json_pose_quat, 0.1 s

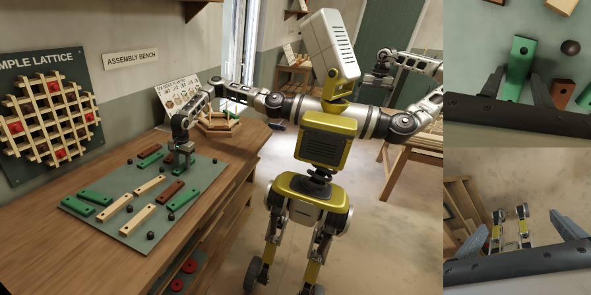R 378 -142 295, 0 0 -100, 0 -100 0, 110. L -197 538 35, 1 0 -100, -1 100 0, 48. Base. Camera -909 -13 632, 78 39 -49, 46 -88 3
{"right": {"position": [0.378, -0.142, 0.295], "rotation": [0.000, 1.000, 0.000, 0.000], "gripper": 0.110}, "left": {"position": [-0.197, 0.538, 0.035], "rotation": [0.003, -0.006, 1.000, 0.000], "gripper": 0.048}, "base": [0.000, 0.000, 0.000]}

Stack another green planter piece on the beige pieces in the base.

{"left": {"position": [-0.197, 0.538, 0.027], "rotation": [0.002, -0.006, 1.000, 0.001]}}
